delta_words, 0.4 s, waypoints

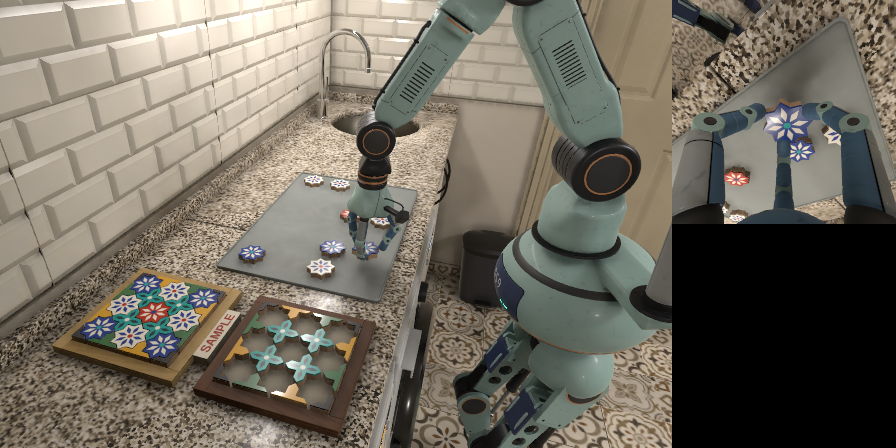R 83 539 816, 1 100 1, -99 1 -14, 48, tips 0 -32 146, 28 16 146, -28 16 146. Base. Camera 596, 1 51 86, 100 -3 0

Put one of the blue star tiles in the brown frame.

R left 41 up 8 near 161 ccw 13 close 14t500508498i489494496m511495496 B500500500
